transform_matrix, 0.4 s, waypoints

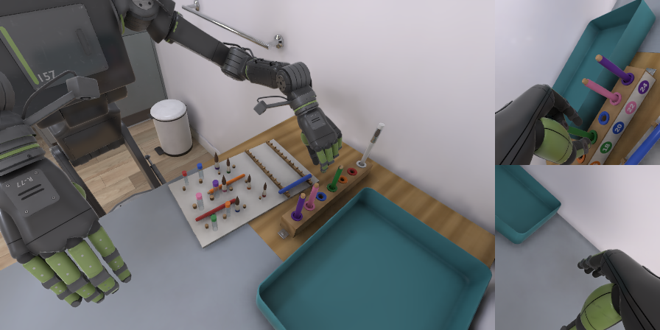R 524 -130 245, 0 0 -100, 100 0 0, 96, tips 15 -12 123, 21 106 124, 4 106 125, -13 107 122, -28 104 102. L 596 344 118, 30 14 -94, -87 45 -21, 9, tips 15 -29 124, 15 -64 125, 6 -44 74, -10 -40 66, -22 -39 60. Base. Camera 769 -98 570, -48 49 -73, 70 71 2
right matrix: 0.000 1.000 -0.002 0.524 1.000 0.000 -0.001 -0.130 -0.001 -0.002 -1.000 0.245; gripper: 0.096; thumb: 0.015 -0.012 0.123; index: 0.021 0.106 0.124; middle: 0.004 0.106 0.125; ring: -0.013 0.107 0.122; little: -0.028 0.104 0.102
left matrix: -0.395 -0.869 0.298 0.596 -0.882 0.450 0.143 0.344 -0.258 -0.206 -0.944 0.118; gripper: 0.009; thumb: 0.015 -0.029 0.124; index: 0.015 -0.064 0.125; middle: 0.006 -0.044 0.074; ring: -0.010 -0.040 0.066; little: -0.022 -0.039 0.060
base: 0.000 0.000 0.000

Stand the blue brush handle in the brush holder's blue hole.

left matrix: -0.341 -0.927 0.154 0.578 -0.925 0.301 -0.234 0.341 0.171 -0.222 -0.960 0.098; thumb: 0.015 -0.029 0.125; index: 0.015 -0.063 0.125; middle: 0.006 -0.044 0.075; ring: -0.010 -0.040 0.067; little: -0.021 -0.039 0.060
